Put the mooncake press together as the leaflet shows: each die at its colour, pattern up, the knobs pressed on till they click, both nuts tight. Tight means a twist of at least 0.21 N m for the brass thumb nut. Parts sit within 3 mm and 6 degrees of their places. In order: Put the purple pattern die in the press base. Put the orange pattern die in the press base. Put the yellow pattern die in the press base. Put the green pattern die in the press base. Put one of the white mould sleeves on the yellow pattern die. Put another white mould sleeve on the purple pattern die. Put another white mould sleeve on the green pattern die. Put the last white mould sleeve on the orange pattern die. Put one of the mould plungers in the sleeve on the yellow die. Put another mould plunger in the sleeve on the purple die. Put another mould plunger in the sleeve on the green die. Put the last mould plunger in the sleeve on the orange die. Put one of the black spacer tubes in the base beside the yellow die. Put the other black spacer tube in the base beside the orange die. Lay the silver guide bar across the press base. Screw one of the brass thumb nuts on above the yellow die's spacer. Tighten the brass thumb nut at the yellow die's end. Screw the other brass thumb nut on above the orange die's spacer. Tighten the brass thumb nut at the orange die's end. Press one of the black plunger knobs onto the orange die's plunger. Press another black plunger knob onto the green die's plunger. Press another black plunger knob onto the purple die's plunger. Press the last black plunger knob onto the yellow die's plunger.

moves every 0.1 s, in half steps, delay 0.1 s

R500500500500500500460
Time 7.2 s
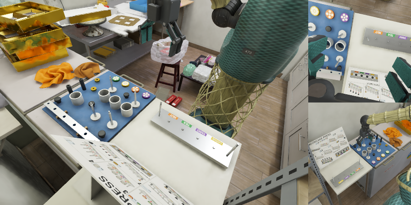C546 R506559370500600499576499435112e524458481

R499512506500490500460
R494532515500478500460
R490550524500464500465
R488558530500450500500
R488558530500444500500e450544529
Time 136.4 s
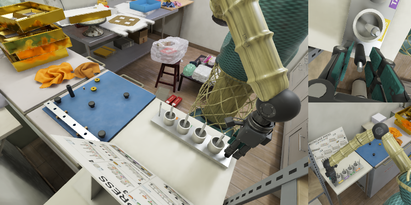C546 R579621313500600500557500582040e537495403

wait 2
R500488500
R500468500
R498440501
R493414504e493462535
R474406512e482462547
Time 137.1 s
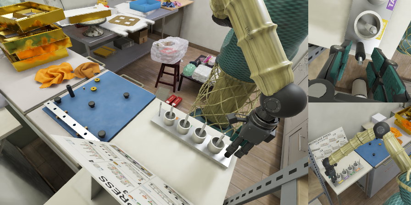C546 R579612313500600500557500582040e537489408

R449420522e469466556
R424446533e456478559
R408476539e448494559
R401496541e444502558
R399502543e445508556
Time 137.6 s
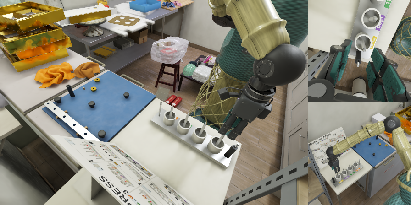C546 R561597321500600499557500582040e525485424

R399500543e448506559
R401500543e453508558
R401500543e454508559
R401500543e455512557
R399502543e457514555
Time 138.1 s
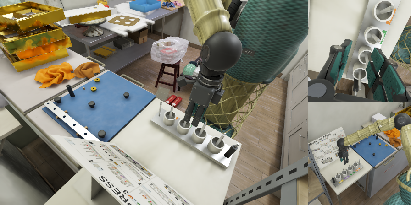C546 R533598332501600499557500582040e511487440

R399506543e460518554
R401508543e462520552
R401510541e465520551
R401510543e467520550
R401510543e468522548
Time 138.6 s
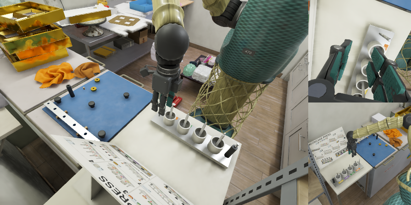C546 R506600344501600499557500582040e501492455

R401508541e470524546
R401510541e473524543
R401510543e475526541
R401508543e476526539
R401510541e477528535
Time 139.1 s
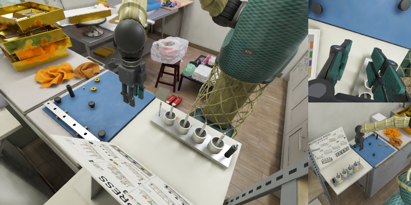C546 R479602355500600500557500582040e493500467

R399510541e480526532
R399510543e481528528
R401508541e482528524
R403510542e482530522
R403510542e484530517
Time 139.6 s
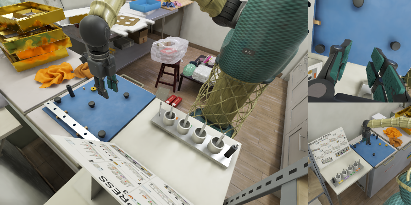C546 R451605367501600500558500582040e488508474

R399510541e486530513
R399508541e485532509
R401508541e486534505
R403510542e486536499
R404512540e487538493
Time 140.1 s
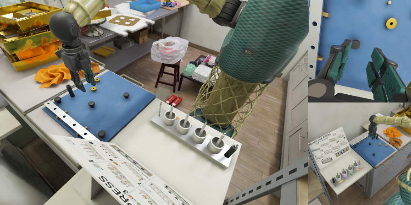C546 R424608379501600500558500582040e484517476

R404518540e487542486
R413524534
R434526527
R459518517
R484506506
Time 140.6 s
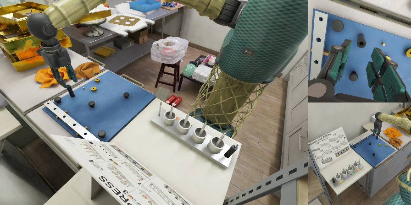C546 R401614388501600500558500582040e481527473

hold
hold
hold
R502500499
R505500497
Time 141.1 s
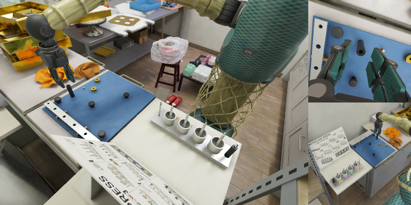C546 R400614389500600500558500582040e481527472

hold
hold
hold
hold
R501522502500500500496
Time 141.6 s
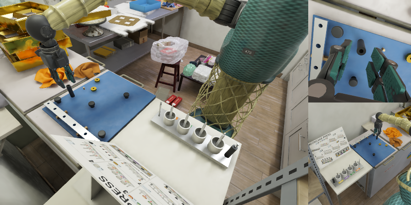C546 R401614388500600500558500582040e481527472

R501544504
R501548504
R500534502
R502518500
hold
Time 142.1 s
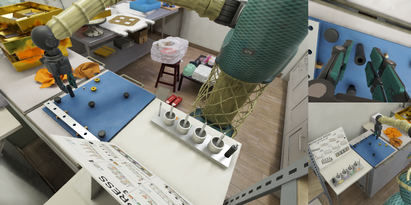C546 R400624389500600500558500582036e481531472

hold
hold
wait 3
R502496500
hold
hold
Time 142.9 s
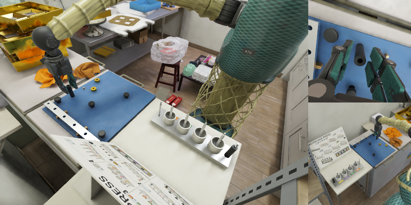C546 R400624389500600500558500582036e481531472

hold
R500498498500500500464
hold
hold
hold
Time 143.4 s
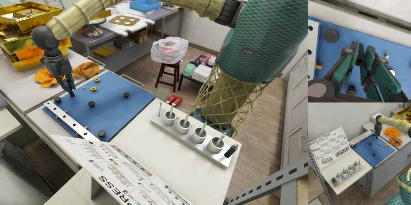C546 R400624389500600500558500582015e481531472

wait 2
R502486500
R502464500e500488506
R517442496e504470516
R542430490e508454525
R570434482e511444532
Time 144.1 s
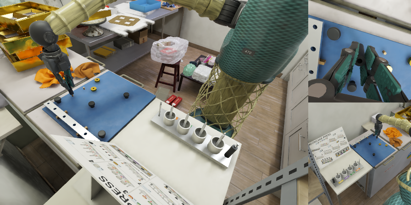C546 R403616389500600499558501582015e482525475

R593456476e511448532
R604472472e512452528
R608478473e513456522
R610478474e515458516
R610476472e514460510
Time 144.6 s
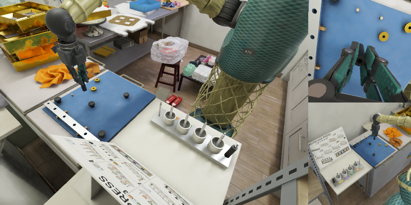C546 R428606382499600499558501582015e485511483

R608476471e515462506
R608476471e516464502
R608478471e517464498
R608476471e516466492
R610476472e517466488
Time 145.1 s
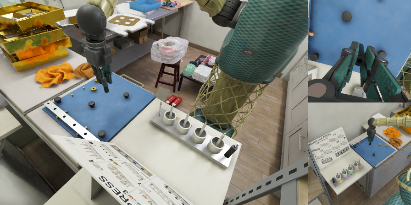C546 R456599375499600499558501582015e490501483

R610476472e518466484
R608478471e519466480
R608478471e522466477
R606478471e523466473
R606476471e524468471
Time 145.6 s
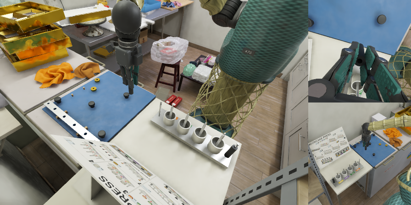C546 R485594367499600499557501582015e496491478

R606478471e527468467
R608484473e528470464
R588502477e519482464
R553528484e508500469
R522538495500500498500e497510479
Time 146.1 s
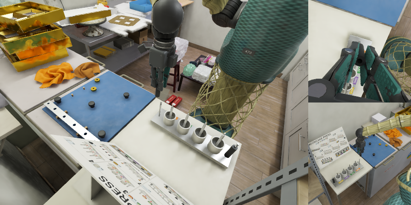C546 R511591360499600500557501582015e502485469

R504524499e496508491
Re498502500
hold
hold
R500504498
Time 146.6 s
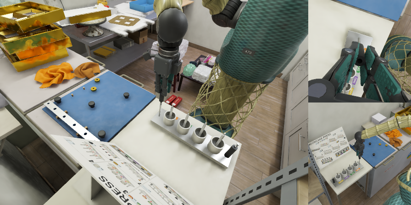C546 R513595360500600500557500582015e501486468

R501508496
R501512496
R502514499
hold
R500502500
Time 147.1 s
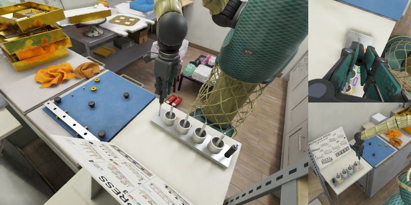C546 R513598360500600500557500582015e501486466

hold
hold
R502518500
R502538500
R500554500e490522483
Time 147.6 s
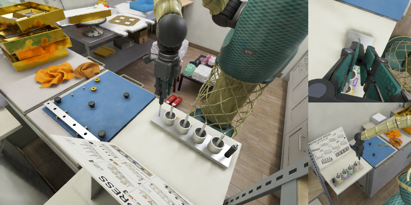C546 R513601360500600500557500582015e501488465

R500562500e486528480
R500568500e489530477
R502562500e491526477
R502552500e493522480
R502540500e494518484
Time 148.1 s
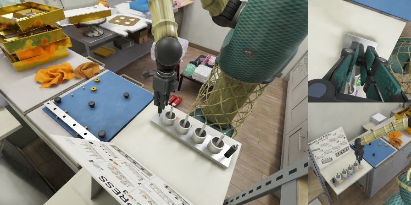C546 R513617360500600500557500582015e498495459

R502522500
hold
hold
R502500499500500500525
hold
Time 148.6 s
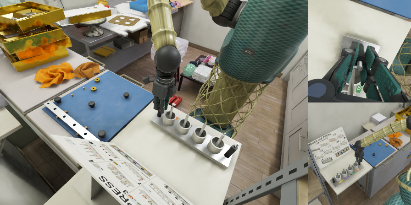C546 R513621360500600499557501582015e497496458

hold
hold
R500496500
R500478500
R498454500
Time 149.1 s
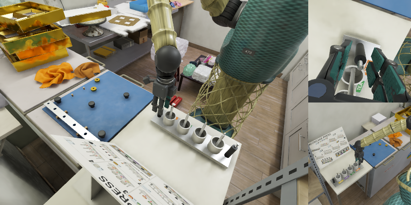C546 R513620360500600500557500582040e498495459

R496426499
R486410499e508470535
R452430492e497492530
R417464486e488516516
R395496484e481532503
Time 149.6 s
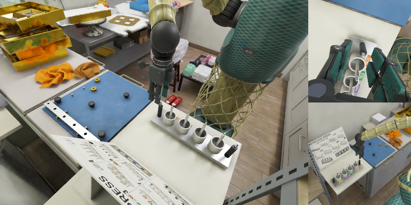C546 R503602358500600499557501582040e498491466

R393514484e479538495
R395520484e480540489
R395520484e481542485
R395520484e482542481
R393522484e483544477
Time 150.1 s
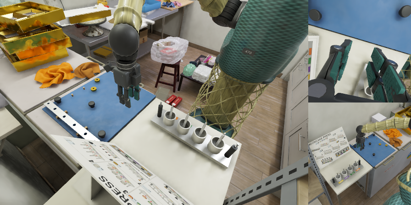C546 R474606354501600500557500582040e492503463

R393524484e486546474
R395522484e487550470
R395520482e490550467
R393520482e492554459
R393522482e495558453
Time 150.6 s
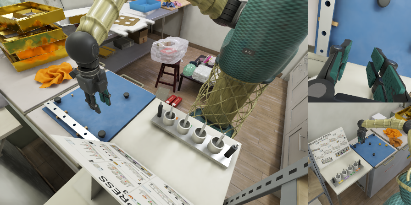C546 R445612350501600500558499582040e489516455

R395524482e497564448
R397528483e500572442
R403534484
R419536486
R441532487
